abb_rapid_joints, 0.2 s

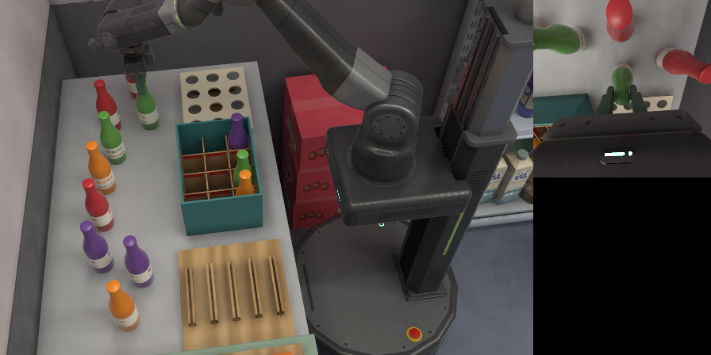R joints 22 56 60 0 64 -23, 622 -297 142, 0 0 -100, 1 -100 0, 27. Torso joints 473. Base. Camera 453 873 1238, -8 -60 -79, -99 14 0
MoveAbsJ [22.0,55.8,59.9,0.1,64.3,-22.6], vmax, fine, tool0;
g_MoveTo 27.3;
Set_torso [472.7];
Set_base [0.0,0.0,0.0];

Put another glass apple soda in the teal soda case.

MoveAbsJ [22.0,55.8,59.8,0.1,64.4,-22.6], vmax, fine, tool0;
g_MoveTo 0.0;
Set_base [-0.2,-0.1,0.0];
